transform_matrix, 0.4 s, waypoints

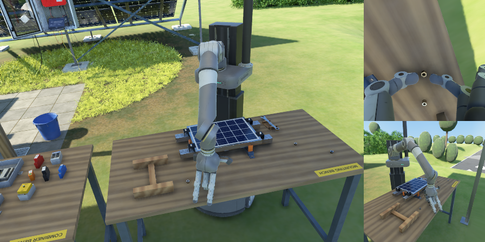R 688 320 18, 0 0 -100, 96 29 0, 24, tips 0 -25 158, 30 125 157, 0 22 160, -30 125 157. Base. Camera 1420 777 869, -67 -53 -51, -58 81 -9
matrix: -0.295 0.956 -0.003 0.688 0.956 0.295 0.001 0.320 0.002 -0.002 -1.000 0.018; gripper: 0.024; thumb: 0.000 -0.025 0.158; index: 0.030 0.125 0.157; middle: 0.000 0.022 0.160; ring: -0.030 0.125 0.157
base: 0.000 0.000 0.000

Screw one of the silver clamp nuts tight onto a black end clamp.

matrix: -0.295 0.955 0.002 0.688 0.955 0.295 0.003 0.320 0.002 0.003 -1.000 0.003; gripper: 0.012; thumb: 0.000 -0.020 0.158; middle: 0.000 0.015 0.160; ring: -0.030 0.125 0.158
